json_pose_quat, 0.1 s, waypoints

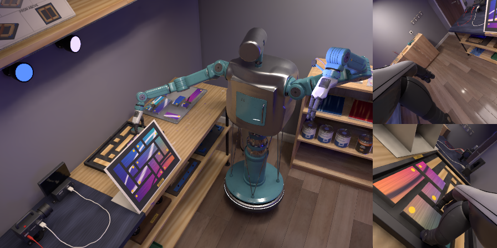R 511 -607 31, 1 1 -100, 98 19 1, 30, tips 15 16 124, 15 76 125, 6 45 62. L 386 416 510, 0 0 -100, -100 0 0, 96, tips 15 12 123, 21 -106 124, 4 -106 125. Base. Camera 1445 651 1271, -58 -52 -63, -61 79 -9
{"right": {"position": [0.511, -0.607, 0.031], "rotation": [0.001, -0.638, -0.770, -0.005], "gripper": 0.030, "thumb": [0.015, 0.016, 0.124], "index": [0.015, 0.076, 0.125], "middle": [0.006, 0.045, 0.062]}, "left": {"position": [0.386, 0.416, 0.510], "rotation": [0.001, -0.707, 0.707, 0.000], "gripper": 0.096, "thumb": [0.015, 0.012, 0.123], "index": [0.021, -0.106, 0.124], "middle": [0.004, -0.106, 0.125]}, "base": [0.000, 0.000, 0.000]}

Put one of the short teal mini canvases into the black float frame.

{"right": {"position": [0.511, -0.608, 0.030], "rotation": [0.001, -0.637, -0.771, -0.006], "gripper": 0.034, "thumb": [0.015, 0.013, 0.124], "index": [0.015, 0.080, 0.125]}, "left": {"position": [0.385, 0.416, 0.510], "rotation": [0.000, -0.707, 0.707, 0.000]}, "base": [0.000, 0.001, 0.000]}
